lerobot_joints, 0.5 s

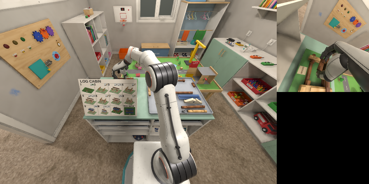R joints -17 37 71 20 65 -92, 696 327 123, 0 0 -100, 27 96 0, 51, tips 21 29 177, 34 102 178, 9 102 178, -14 60 80, -31 60 72. Torso joints 427. Base. Head 0 48. Camera 21 158 692, 67 0 -74, 0 -100 0
{"j1.pos": -17.4, "j2.pos": 36.9, "j3.pos": 71.2, "j4.pos": 19.6, "j5.pos": 65.0, "j6.pos": -91.7, "grip.pos": 38, "thumb_x.pos": 21.2, "thumb_y.pos": 29.2, "thumb_z.pos": 176.7, "index_x.pos": 33.8, "index_y.pos": 102.0, "index_z.pos": 177.7, "middle_x.pos": 9.1, "middle_y.pos": 101.9, "middle_z.pos": 177.6, "ring_x.pos": -14.4, "ring_y.pos": 60.0, "ring_z.pos": 79.8, "little_x.pos": -31.3, "little_y.pos": 59.6, "little_z.pos": 72.1, "t1.pos": 426.9, "forward.pos": 0.0, "left.pos": 0.0, "turn_left.pos": 0.0, "pan.pos": 0.0, "tilt.pos": 47.9}

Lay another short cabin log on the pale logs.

{"j1.pos": -21.1, "j2.pos": 42.6, "j3.pos": 65.1, "j4.pos": 18.6, "j5.pos": 73.0, "j6.pos": -102.9, "grip.pos": 27, "thumb_x.pos": 22.1, "thumb_y.pos": 38.7, "thumb_z.pos": 174.7, "index_x.pos": 33.3, "index_y.pos": 97.6, "index_z.pos": 177.0, "middle_x.pos": 9.0, "middle_y.pos": 96.3, "middle_z.pos": 176.0, "ring_x.pos": -14.7, "ring_y.pos": 60.4, "ring_z.pos": 79.8, "little_x.pos": -30.8, "little_y.pos": 59.5, "little_z.pos": 71.9, "t1.pos": 426.9, "forward.pos": -0.1, "left.pos": 0.0, "turn_left.pos": 0.0, "pan.pos": -0.1, "tilt.pos": 47.9}
